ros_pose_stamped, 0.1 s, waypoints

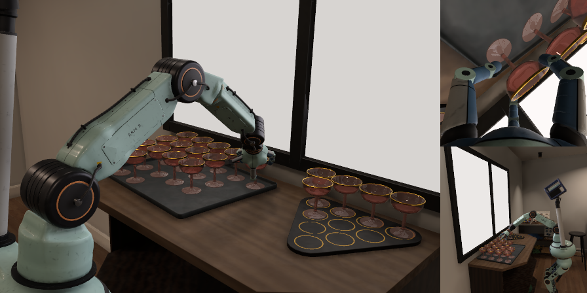R 729 142 82, 57 42 -71, 57 41 71, 79, tips 0 -32 147, 49 28 148, -48 27 148. Base. Camera -383 -818 581, 67 69 -28, 72 -70 2
pose: {position: {x: 0.7290, y: 0.1418, z: 0.0819}, orientation: {x: 0.419, y: 0.823, z: 0.343, w: 0.172}}
gripper: {position: 0.0795}
thumb: {thumb_x: 0.0000, thumb_y: -0.0325, thumb_z: 0.1468}
index: {index_x: 0.0485, index_y: 0.0277, index_z: 0.1480}
middle: {middle_x: -0.0477, middle_y: 0.0271, middle_z: 0.1478}
base: {forward: 0.0000, left: 0.0000, turn_left: 0.000}

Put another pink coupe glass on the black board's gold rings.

pose: {position: {x: 0.7220, y: 0.1346, z: 0.1119}, orientation: {x: 0.423, y: 0.821, z: 0.341, w: 0.175}}
gripper: {position: 0.0649}
thumb: {thumb_x: 0.0000, thumb_y: -0.0324, thumb_z: 0.1467}
index: {index_x: 0.0438, index_y: 0.0269, index_z: 0.1480}
middle: {middle_x: -0.0432, middle_y: 0.0256, middle_z: 0.1479}
base: {forward: 0.0001, left: 0.0002, turn_left: 0.000}
